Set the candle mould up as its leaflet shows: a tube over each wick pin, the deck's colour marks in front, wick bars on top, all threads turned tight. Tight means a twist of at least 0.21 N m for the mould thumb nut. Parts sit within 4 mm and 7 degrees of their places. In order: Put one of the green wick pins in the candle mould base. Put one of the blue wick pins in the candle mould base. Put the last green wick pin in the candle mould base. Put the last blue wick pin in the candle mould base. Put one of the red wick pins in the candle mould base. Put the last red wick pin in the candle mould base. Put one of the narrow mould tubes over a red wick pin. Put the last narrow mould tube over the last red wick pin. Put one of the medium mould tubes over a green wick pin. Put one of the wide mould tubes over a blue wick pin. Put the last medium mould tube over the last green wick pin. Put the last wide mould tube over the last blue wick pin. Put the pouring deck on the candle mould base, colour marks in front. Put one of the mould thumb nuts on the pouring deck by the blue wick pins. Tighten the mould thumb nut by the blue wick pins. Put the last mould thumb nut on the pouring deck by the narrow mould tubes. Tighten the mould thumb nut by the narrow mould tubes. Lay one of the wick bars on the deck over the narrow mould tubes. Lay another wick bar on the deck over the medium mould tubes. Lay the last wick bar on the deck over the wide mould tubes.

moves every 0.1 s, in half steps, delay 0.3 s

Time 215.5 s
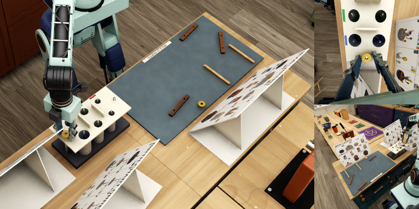C554 R460851470500600501595500468036e457754553

hold
R500498500500500500484
hold
R500500500
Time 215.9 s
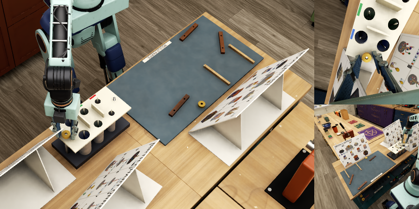C554 R460851470500600501599500490036e456754553

hold
R500500500500502500500
R500500500500522500500
R500500500500548500500
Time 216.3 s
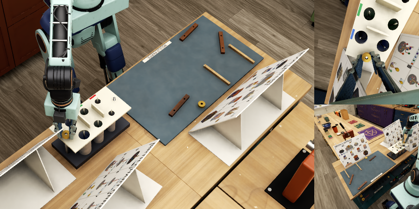C554 R460851470500600501599501490025e456754553

R500502500500564500500
R500502500500568500500
R500500500500548500500e520498501
R500500500500520500500
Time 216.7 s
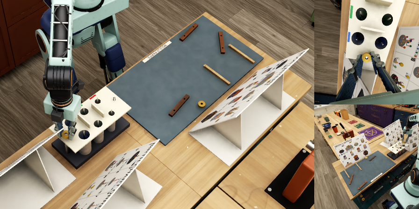C554 R460851470500600501592501460025e458754553

hold
hold
R500500500500500500510
hold
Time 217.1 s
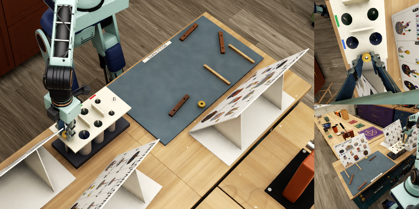C554 R460851470500600501581501441025e460754553

hold
hold
R500500500500490500500
R500500500500464500500
R500500500500442500500
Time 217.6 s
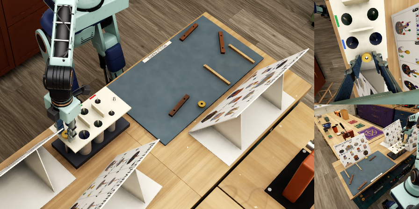C554 R460851470500600501581501441036e460754553

R500500500500434500500
R500500500500440500500
R498500500500464500500
hold
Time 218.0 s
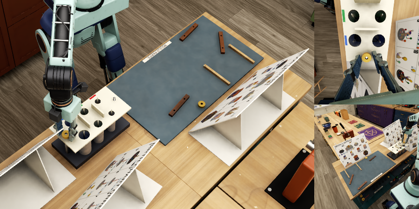C554 R460851470500600501595501468036e458754553

hold
R502500500500502500485
hold
R500500500
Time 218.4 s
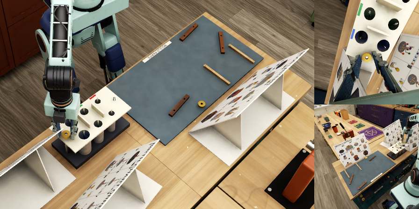C554 R460851470500600501600501490036e456754553

hold
hold
R500500500500520500493
R500500500500548500504
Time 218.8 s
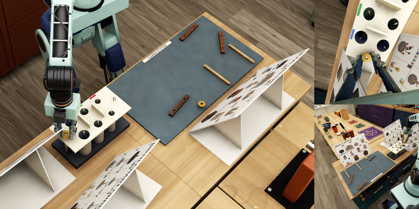C554 R460851470500600501599501489027e456754553

R500500500500564500500
R500500500500568500500
R500500500500550500500
hold
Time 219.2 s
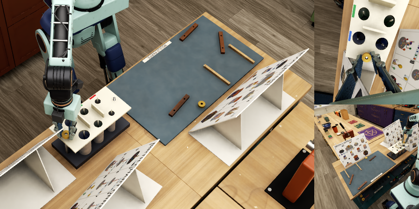C554 R460851470500600501594501466027e458754553

hold
R500500500500500500510
R500500500500500500509
hold
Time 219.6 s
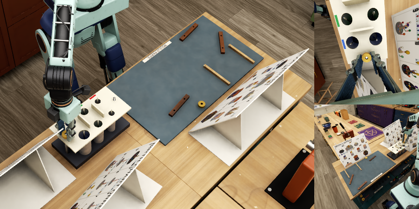C554 R460851470500600501581501441027e460754553

hold
hold
R500500500500480500500
R500500500500450500500
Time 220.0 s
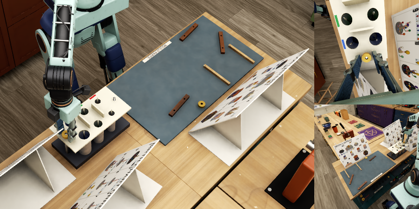C554 R460851470500600501581501441036e460754553

R500500500500436500500
R500500500500432500500
R500500500500450500500
hold
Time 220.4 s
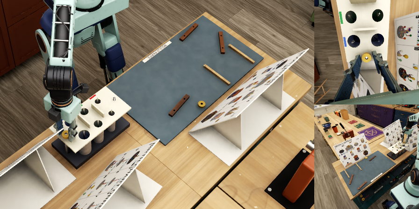C554 R460851470500600501592501462036e458754553

hold
R498500500500500500484
hold
hold
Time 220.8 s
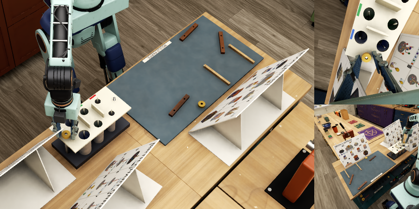C554 R461851470500600501599501490036e456754552

hold
R500500500500502500500
R500500500500522500500
R500500500500548500504
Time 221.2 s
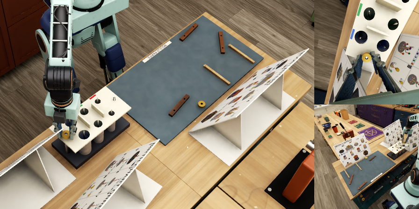C554 R460851470500600501599501490027e456754552

R500500500500564500500
R500500500500568500500
R500500500500548500500
hold
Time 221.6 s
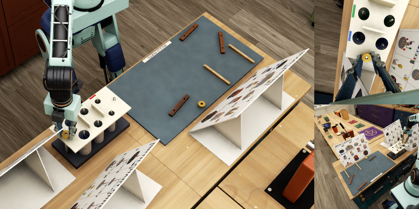C554 R460851470500600501594500466027e458754553

R500500500500504500500
hold
R500500500500500500510
R500500500500500500509
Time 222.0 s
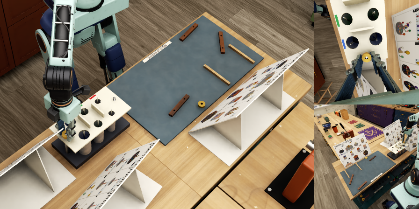C554 R460851470500600501581501441027e459754553

hold
hold
R500500500500498500500
R500500500500478500500
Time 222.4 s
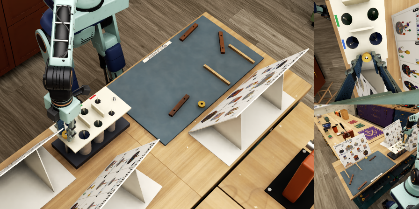C554 R460851470500600501581501441036e459754553

R500500500500452500500
R500500500500436500500
R500500500500432500500
R500500500500452500500
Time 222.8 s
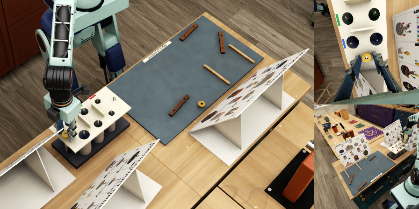C554 R460851470500600501587501451036e458754553

hold
R500500500500496500500
hold
R500500500500500500484
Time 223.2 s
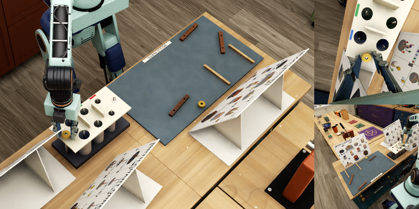C554 R460851470500600501599501489036e456754552

hold
hold
hold
R500500500500502500500
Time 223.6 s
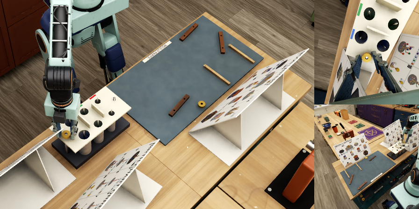C554 R460851470500600501599501490026e456754552

R500500500500522500500
R500500500500550500500e520496503
R500500500500564500500
R500500500500566500500
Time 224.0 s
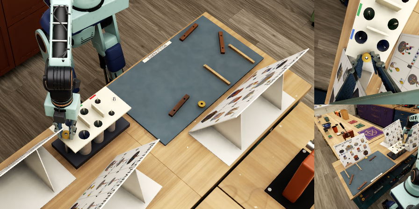C554 R460851470500600501599501483025e456754552

R500500500500548500500
R500500500500520500500
hold
hold
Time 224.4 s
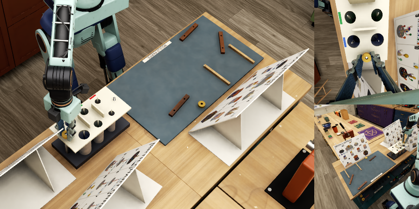C554 R460851470500600501582501443025e460754553

R500500500500500500510
hold
hold
hold
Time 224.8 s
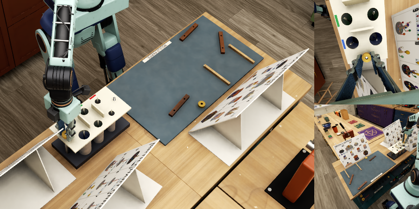C554 R460851470500600501581501441025e460754553

R500500500500492500500
R500500500500466500500
R498500500500442500500
R500500500500432500500
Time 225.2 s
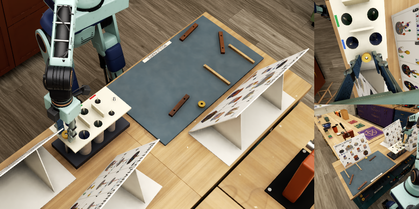C554 R460851470500600501582501443036e460754553

R500500500500440500500
R500500500500466500500
hold
hold
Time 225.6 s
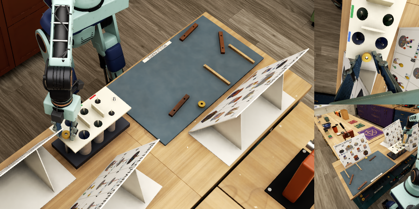C554 R460851470500600501599501485036e457754552

R500500500500500500485
hold
hold
hold
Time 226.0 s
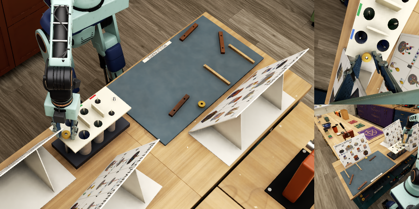C554 R460851470500600501599500490033e456754552

hold
R500500500500522500493
R500500500500550500504
R500500500500564500500
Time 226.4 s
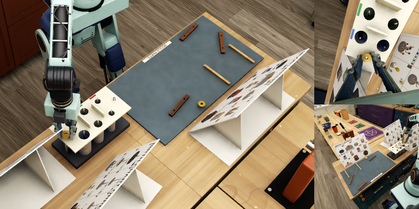C554 R460851470500600501599500490027e456754552

R500500500500566500500
R500500500500548500500
hold
hold
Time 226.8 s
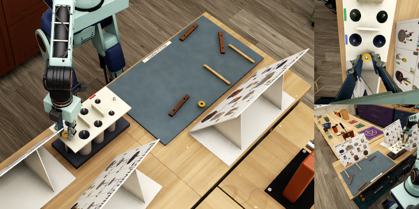C554 R460851470500600501586501448027e459754552

R500500500500500500510
R500500500500500500509
hold
hold
